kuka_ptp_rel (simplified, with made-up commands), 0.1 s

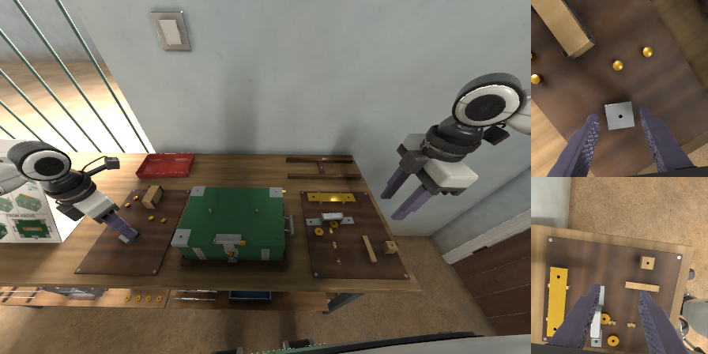R joints 120 75 -116 119 98 -89 139, 375 -350 952, 0 0 -100, -99 13 0, 52. L joints 79 69 -88 103 85 -83 1, 435 372 848, 0 0 -100, -54 -84 0, 55. Torso joints 346. Base. Head -6 46. Camera 150 -8 1317, 69 -7 -72, -10 -99 0

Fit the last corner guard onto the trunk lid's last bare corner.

L: PTP_REL {A1 -0.70, A2 -0.18, A3 -0.38, A4 0.23, A5 -1.20, A6 0.91, A7 0.39}
L: GRIP(15.0)
